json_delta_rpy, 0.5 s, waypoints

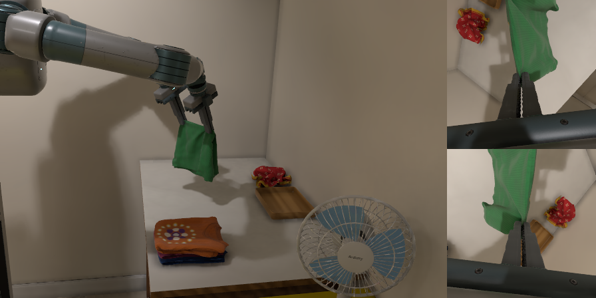R 694 49 1096, 33 27 -90, 77 48 43, 4. L 613 173 1096, 39 18 -90, -76 -50 -42, 4. Base. Camera 328 -1475 1539, 26 91 -32, 97 -25 5

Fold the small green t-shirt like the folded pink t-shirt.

{"right": {"position": {"x": 0.4, "y": -1.0, "z": -0.1}, "rotation": {"roll": 0.1, "pitch": 0.0, "yaw": 0.1}, "grip": 0.00}, "left": {"position": {"x": 0.6, "y": -0.9, "z": -0.1}, "rotation": {"roll": 0.2, "pitch": 0.0, "yaw": 0.1}, "grip": 0.01}, "base": {"forward": -17.1, "left": -7.5, "turn_left": 6.8}}
